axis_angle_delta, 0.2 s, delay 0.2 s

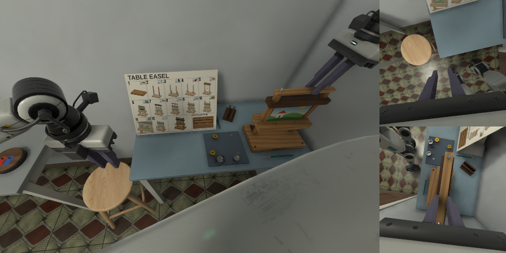R 357 -607 1021, 6 20 -98, 96 -30 0, 23. L 401 130 927, 0 0 -100, -38 -92 0, 30. Base. Head -23 53. Camera 139 -29 1351, 56 -24 -80, -39 -92 0

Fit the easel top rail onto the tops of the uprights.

right position: 0.0 0.0 -0.1; rotation: 0.65 -0.73 -0.24 0.1; gripper: 4.0
base: 0.0 0.0 0.0
